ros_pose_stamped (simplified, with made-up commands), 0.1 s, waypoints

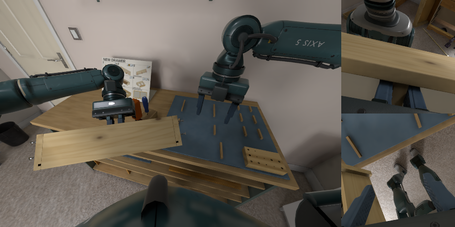R 369 -161 301, -5 3 -100, -53 -85 0, 75. L 322 131 265, -82 -9 -56, -10 100 -2, 14. Base. Head -5 42. Camera 113 -6 549, 74 -7 -67, -9 -100 0
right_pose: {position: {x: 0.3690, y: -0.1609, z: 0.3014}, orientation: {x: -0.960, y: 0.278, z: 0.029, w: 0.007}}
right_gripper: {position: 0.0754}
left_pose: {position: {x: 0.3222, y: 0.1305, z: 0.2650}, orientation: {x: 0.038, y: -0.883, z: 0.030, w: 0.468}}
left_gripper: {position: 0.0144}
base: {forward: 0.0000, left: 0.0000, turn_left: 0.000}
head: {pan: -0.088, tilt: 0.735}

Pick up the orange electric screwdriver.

right_pose: {position: {x: 0.3678, y: -0.1614, z: 0.3017}, orientation: {x: -0.960, y: 0.279, z: 0.030, w: 0.010}}
left_pose: {position: {x: 0.3226, y: 0.1292, z: 0.2680}, orientation: {x: 0.039, y: -0.884, z: 0.029, w: 0.464}}
left_gripper: {position: 0.0004}
base: {forward: 0.0004, left: 0.0142, turn_left: 0.000}
head: {pan: -0.090, tilt: 0.735}
